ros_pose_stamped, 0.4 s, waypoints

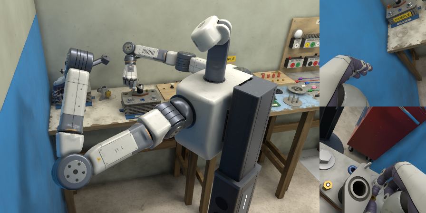R 618 -101 115, 0 3 -100, -76 65 2, 2, tips 18 34 106, 19 56 108, 7 45 62, -10 43 56, -22 42 51. L 366 389 339, 0 0 -100, -100 4 0, 96, tips 15 12 123, 21 -106 124, 4 -106 125, -13 -107 122, -28 -104 102. Base. Camera -475 832 879, 59 -62 -52, -71 -70 3
right_pose: {position: {x: 0.6185, y: -0.1009, z: 0.1145}, orientation: {x: -0.418, y: 0.908, z: 0.011, w: 0.006}}
right_gripper: {position: 0.0016}
right_thumb: {thumb_x: 0.0180, thumb_y: 0.0341, thumb_z: 0.1059}
right_index: {index_x: 0.0194, index_y: 0.0565, index_z: 0.1081}
right_middle: {middle_x: 0.0065, middle_y: 0.0451, middle_z: 0.0623}
right_ring: {ring_x: -0.0103, ring_y: 0.0432, ring_z: 0.0560}
right_little: {little_x: -0.0222, little_y: 0.0423, little_z: 0.0507}
left_pose: {position: {x: 0.3661, y: 0.3892, z: 0.3392}, orientation: {x: 0.692, y: -0.722, z: 0.002, w: 0.001}}
left_gripper: {position: 0.0960}
left_thumb: {thumb_x: 0.0150, thumb_y: 0.0120, thumb_z: 0.1231}
left_index: {index_x: 0.0211, index_y: -0.1057, index_z: 0.1242}
left_middle: {middle_x: 0.0040, middle_y: -0.1062, middle_z: 0.1253}
left_ring: {ring_x: -0.0125, ring_y: -0.1069, ring_z: 0.1215}
left_little: {little_x: -0.0281, little_y: -0.1044, little_z: 0.1022}
base: {forward: 0.0000, left: 0.0000, turn_left: 0.000}

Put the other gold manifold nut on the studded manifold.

right_pose: {position: {x: 0.6200, y: -0.1003, z: 0.1113}, orientation: {x: -0.417, y: 0.909, z: 0.011, w: 0.006}}
right_gripper: {position: 0.0000}
right_thumb: {thumb_x: 0.0177, thumb_y: 0.0396, thumb_z: 0.1036}
right_index: {index_x: 0.0204, index_y: 0.0485, index_z: 0.1033}
right_middle: {middle_x: 0.0066, middle_y: 0.0443, middle_z: 0.0628}
right_ring: {ring_x: -0.0106, ring_y: 0.0426, ring_z: 0.0558}
right_little: {little_x: -0.0218, little_y: 0.0423, little_z: 0.0506}
left_pose: {position: {x: 0.3661, y: 0.3890, z: 0.3392}, orientation: {x: 0.692, y: -0.722, z: 0.002, w: 0.001}}
base: {forward: 0.0002, left: 0.0004, turn_left: 0.000}
